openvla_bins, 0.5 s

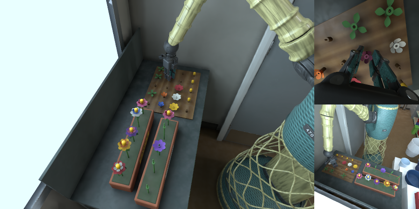R 84 -190 1266, 1 63 78, 80 -48 37, 27. Base. Camera 912, -2 -63 -78

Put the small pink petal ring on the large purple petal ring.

123 129 81 127 125 124 56 128 128 128
